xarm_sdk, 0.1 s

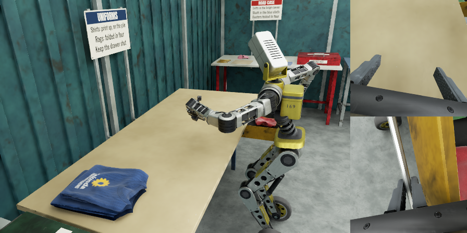R -44 -507 700, 19 17 -97, 98 1 19, 12. L 441 171 938, 0 -70 -71, -97 18 -18, 100. Base. Camera -108 1711 1620, 40 -84 -37, -91 -41 -5
right.set_servo_cartesian([-44.3, -507.1, 699.9, 168.7, -9.7, 92.4])
right.set_gripper_position(92)
left.set_servo_cartesian([441.0, 171.4, 937.9, -165.5, -42.7, -110.5])
left.set_gripper_position(775)
base.move(0.0, 0.0, 0.0)

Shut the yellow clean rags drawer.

right.set_servo_cartesian([-20.8, -506.3, 698.7, 165.7, -9.5, 92.9])
right.set_gripper_position(69)
left.set_servo_cartesian([441.7, 171.4, 937.4, -165.6, -42.8, -110.5])
